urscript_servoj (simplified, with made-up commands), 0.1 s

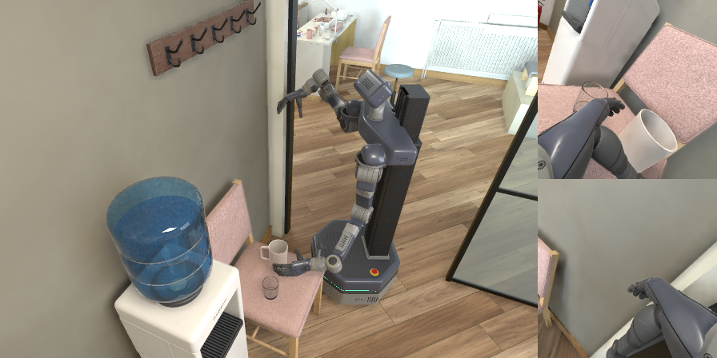R joints 70 100 -36 116 90 -99 57, 404 -231 1029, 19 16 -97, 98 -9 17, 96, tips 15 -12 123, 21 106 124, 4 106 125, -13 107 122, -28 104 102. L joints 70 -7 -12 75 83 -63 -28, 434 327 553, 64 -70 -31, -74 -68 0, 96, tips 15 22 118, 21 -115 119, 4 -115 120, -13 -116 116, -28 -113 96. Torso joints 369. Camera 472 1392 1873, 2 -79 -62, -100 -2 -2
right: servoj([1.2136, 1.7401, -0.6210, 2.0286, 1.5675, -1.7326, 0.9929])
right: rq_move(0)
right: set_thumb([0.015, -0.012, 0.123])
right: set_index([0.021, 0.106, 0.124])
right: set_middle([0.004, 0.106, 0.125])
right: set_ring([-0.013, 0.107, 0.122])
right: set_little([-0.028, 0.104, 0.102])
left: servoj([1.2134, -0.1210, -0.2166, 1.3141, 1.4519, -1.0924, -0.4933])
left: rq_move(0)
left: set_thumb([0.015, 0.022, 0.118])
left: set_index([0.021, -0.115, 0.119])
left: set_middle([0.004, -0.115, 0.120])
left: set_ring([-0.013, -0.116, 0.116])
left: set_little([-0.028, -0.113, 0.096])
set_torso([0.369])

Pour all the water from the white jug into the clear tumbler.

left: servoj([1.1786, -0.1226, -0.2729, 1.2711, 1.5022, -0.9976, -0.5367])
left: set_index([0.022, -0.115, 0.119])
left: set_ring([-0.012, -0.116, 0.116])
